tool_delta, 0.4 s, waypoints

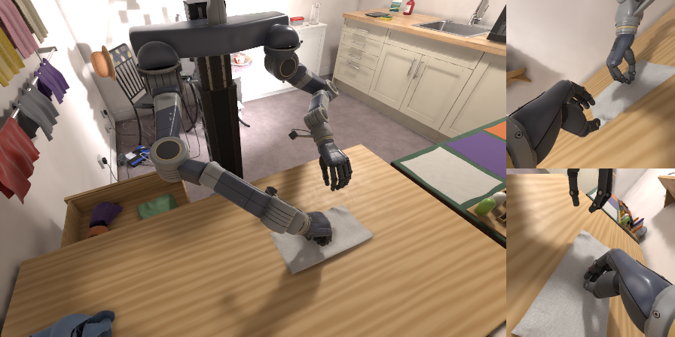R 161 643 397, 8 100 3, 92 -9 39, 1, tips 15 39 124, 21 55 126, 3 54 125, -13 55 122, -27 56 109. L 244 577 549, 10 90 -41, -23 43 87, 29, tips 15 -25 124, 21 -69 125, 4 -69 125, -13 -69 122, -28 -71 110. Base. Camera 1449, -2 67 74, 100 3 0

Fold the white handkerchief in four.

R500504500501500500515t500491500i500509500m501510500r500510500l500511500 L501500500500500500499t499500500i500501500m500501500r500502500l500501500 B500500500
